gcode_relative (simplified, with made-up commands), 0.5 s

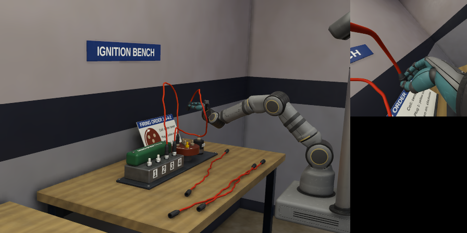R 718 -136 286, 100 5 7, 3 -99 14, 10, tips 13 30 104, 18 54 104, 4 52 106. Base. Camera -188 1631 556, 48 -86 -16, -87 -50 3

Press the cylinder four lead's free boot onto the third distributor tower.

G91 G1 X10.7 Y14.7 Z-89.7 A1.2 B16.3 C-11.1 S0.0
